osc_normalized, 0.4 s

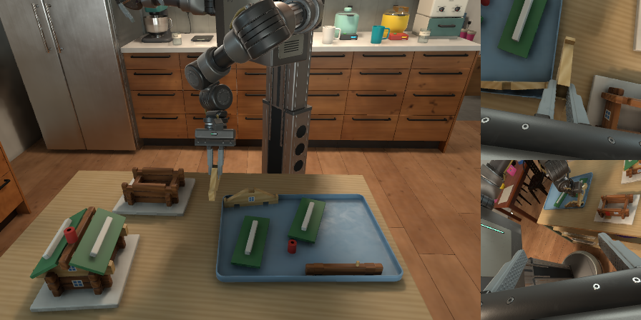R 420 -160 522, -15 79 -59, 92 -11 -38, 110. L 477 342 136, 27 32 -91, 76 -65 0, 16. Base. Camera 878 1036 639, -50 -70 -51, -81 58 -2

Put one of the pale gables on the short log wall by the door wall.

[0.000, 0.000, 0.000, 0.000, 0.000, 0.000, -1.00, 0.370, -0.440, 0.025, 0.000, 0.000, 0.000, 1.00, 0.000, 0.000, 0.000]
